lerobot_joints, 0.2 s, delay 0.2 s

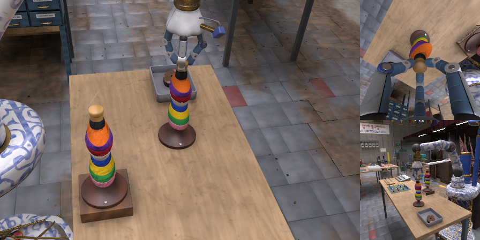R joints -1 33 -36 70 18 83 157, 546 -179 1057, -1 0 -100, -99 17 1, 23, tips 0 -20 146, 17 9 146, -17 9 146. Torso joints 484. Base. Camera 46 -844 1610, 45 59 -67, 82 -56 6
{"j1.pos": -1.5, "j2.pos": 32.5, "j3.pos": -35.9, "j4.pos": 69.8, "j5.pos": 18.4, "j6.pos": 83.5, "j7.pos": 157.3, "grip.pos": 16, "thumb_x.pos": 0.0, "thumb_y.pos": -19.7, "thumb_z.pos": 145.8, "index_x.pos": 17.1, "index_y.pos": 9.1, "index_z.pos": 145.6, "middle_x.pos": -17.1, "middle_y.pos": 9.3, "middle_z.pos": 145.6, "t1.pos": 484.1, "forward.pos": 0.0, "left.pos": 0.0, "turn_left.pos": 0.0}

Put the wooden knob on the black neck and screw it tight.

{"j1.pos": 1.6, "j2.pos": 31.5, "j3.pos": -30.3, "j4.pos": 70.3, "j5.pos": 15.3, "j6.pos": 82.5, "j7.pos": 132.0, "grip.pos": 19, "thumb_x.pos": 0.0, "thumb_y.pos": -22.1, "thumb_z.pos": 146.0, "index_x.pos": 19.7, "index_y.pos": 10.5, "index_z.pos": 146.0, "middle_x.pos": -18.5, "middle_y.pos": 10.5, "middle_z.pos": 145.7, "t1.pos": 483.9, "forward.pos": -0.2, "left.pos": -0.1, "turn_left.pos": 0.0}
